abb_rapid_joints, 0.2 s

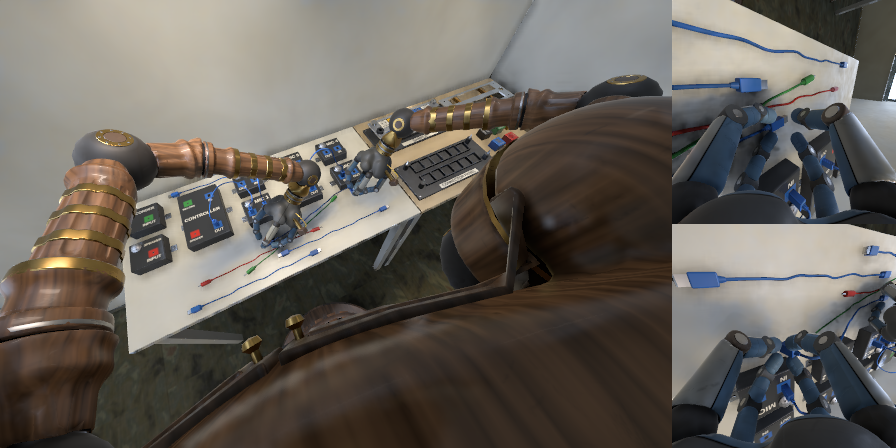R joints 79 90 -117 115 106 -50 -20, 525 -340 61, 2 48 -88, 73 60 34, 19, tips 0 -18 177, 19 -3 177, -3 20 177, -15 0 175. L joints -3 86 -123 90 99 -102 52, 492 35 33, -17 70 -69, -71 40 58, 36, tips 0 28 179, 28 0 179, 0 -27 179, -28 0 179. Torso joints 333. Base. Camera 94 -33 758, 42 -21 -88, -46 -89 0
T_ROB_R: MoveAbsJ [79.5,89.6,-117.0,115.1,105.6,-50.0,-20.1], vmax, fine, tool0;
T_ROB_R: g_MoveTo 19.2;
T_ROB_R: Set_thumb [0.0,-18.4,176.6];
T_ROB_R: Set_index [18.5,-2.9,177.4];
T_ROB_R: Set_middle [-2.8,20.4,177.3];
T_ROB_R: Set_ring [-15.3,-0.1,175.4];
T_ROB_L: MoveAbsJ [-2.5,86.0,-122.8,89.6,98.6,-101.7,52.3], vmax, fine, tool0;
T_ROB_L: g_MoveTo 35.6;
T_ROB_L: Set_thumb [0.0,27.9,179.3];
T_ROB_L: Set_index [27.9,-0.5,179.4];
T_ROB_L: Set_middle [0.2,-27.3,179.1];
T_ROB_L: Set_ring [-28.1,0.2,179.0];
Set_torso [332.9];
Set_base [0.0,0.0,0.0];

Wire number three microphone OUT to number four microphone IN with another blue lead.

T_ROB_R: g_MoveTo 4.2;
T_ROB_R: Set_thumb [0.0,-17.6,176.0];
T_ROB_R: Set_index [13.8,0.3,175.5];
T_ROB_R: Set_middle [0.0,16.5,175.4];
T_ROB_R: Set_ring [-15.2,-0.1,175.5];
T_ROB_L: MoveAbsJ [-2.3,85.7,-123.0,89.8,98.1,-101.4,52.4], vmax, fine, tool0;
T_ROB_L: g_MoveTo 27.3;
T_ROB_L: Set_thumb [0.0,21.4,179.3];
T_ROB_L: Set_index [20.9,-0.5,179.4];
T_ROB_L: Set_middle [0.0,-21.5,179.0];
T_ROB_L: Set_ring [-22.2,0.2,179.0];
Set_base [0.1,-0.1,0.0];
